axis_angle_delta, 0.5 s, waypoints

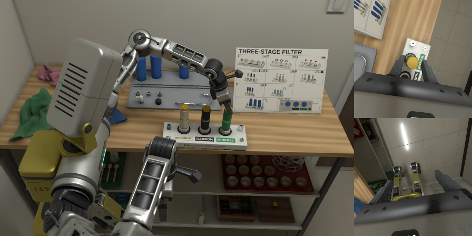R 309 -144 1112, 0 0 -100, 0 -100 0, 110. L 552 350 1023, 40 2 -92, 6 -100 1, 44. Base. Camera 343 -675 1938, 0 72 -69, 100 1 1

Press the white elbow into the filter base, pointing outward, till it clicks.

left position: 0.0 0.0 2.6; rotation: -0.38 0.91 -0.16 0.1
base: 0.0 0.0 0.0
